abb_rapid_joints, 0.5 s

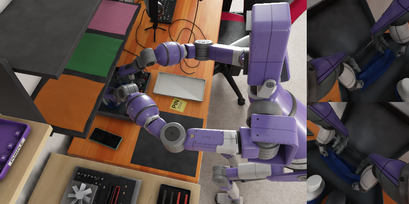R joints 100 30 -57 76 -139 64 -146, 717 -143 37, 9 4 -100, 99 10 9, 28, tips 15 25 125, 21 68 125, 4 69 125, -13 69 122. L joints 115 9 -80 53 56 -51 33, 742 -17 36, 8 -5 -100, -95 31 -9, 27, tips 15 -26 124, 21 -68 125, 4 -68 125, -13 -69 122. Torso joints 259. Base. Camera 363 683 1128, 14 -56 -82, -97 -23 -1
T_ROB_R: MoveAbsJ [99.6,29.9,-56.9,76.4,-138.6,64.3,-145.6], vmax, fine, tool0;
T_ROB_R: g_MoveTo 28.0;
T_ROB_R: Set_thumb [14.7,25.4,124.5];
T_ROB_R: Set_index [21.1,68.1,125.2];
T_ROB_R: Set_middle [3.8,68.6,125.2];
T_ROB_R: Set_ring [-12.6,69.1,121.9];
T_ROB_L: MoveAbsJ [114.7,9.3,-80.2,53.3,55.6,-51.2,33.0], vmax, fine, tool0;
T_ROB_L: g_MoveTo 27.4;
T_ROB_L: Set_thumb [14.6,-25.7,124.1];
T_ROB_L: Set_index [20.9,-68.2,125.4];
T_ROB_L: Set_middle [4.1,-68.1,125.3];
T_ROB_L: Set_ring [-12.7,-68.9,121.6];
Set_torso [258.6];
Set_base [0.0,0.0,0.0];

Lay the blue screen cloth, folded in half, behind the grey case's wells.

T_ROB_R: MoveAbsJ [102.2,31.2,-55.8,78.0,-136.1,65.5,-147.9], vmax, fine, tool0;
T_ROB_R: g_MoveTo 29.4;
T_ROB_R: Set_thumb [14.8,24.8,124.6];
T_ROB_R: Set_index [21.2,68.1,125.2];
T_ROB_R: Set_middle [3.8,68.8,125.2];
T_ROB_L: MoveAbsJ [118.1,12.5,-81.7,60.8,54.5,-54.2,39.6], vmax, fine, tool0;
T_ROB_L: g_MoveTo 30.2;
T_ROB_L: Set_thumb [14.6,-24.7,124.2];
T_ROB_L: Set_index [20.9,-68.3,125.4];
T_ROB_L: Set_middle [4.1,-69.0,125.2];
T_ROB_L: Set_ring [-12.7,-69.0,121.5];
Set_base [0.0,0.1,0.0];
